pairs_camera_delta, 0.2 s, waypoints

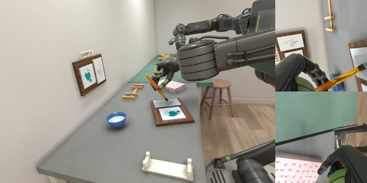R 230 -151 899, -53 81 -27, 79 58 21, 8, tips 15 30 125, 16 63 125, 7 44 75, -10 40 66, -22 39 59. L 84 -18 637, -46 82 -35, 76 16 -63, 8, tips 14 -35 124, 23 -56 126, 6 -58 125, -10 -43 56, -22 -42 51. Base. Camera 341, -11 -92 -38

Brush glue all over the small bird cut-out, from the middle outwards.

R: position x=+0 y=+0 z=+0 thumb thumb_x=+0 thumb_y=+0 thumb_z=+0 index index_x=+0 index_y=+0 index_z=+0 middle middle_x=+0 middle_y=+0 middle_z=+0 ring ring_x=+0 ring_y=+0 ring_z=+0 little little_x=+0 little_y=+0 little_z=+0 | L: position x=+4 y=-10 z=+13 rotation rx=+0.1 ry=+0.0 rz=+0.0 grip=-8 thumb thumb_x=+2 thumb_y=-17 thumb_z=-6 index index_x=-1 index_y=+10 index_z=-4 middle middle_x=-1 middle_y=+7 middle_z=-3 ring ring_x=+0 ring_y=+0 ring_z=+0 little little_x=+0 little_y=+0 little_z=+0 | base forward=+0 left=+0 turn_left=+0.0
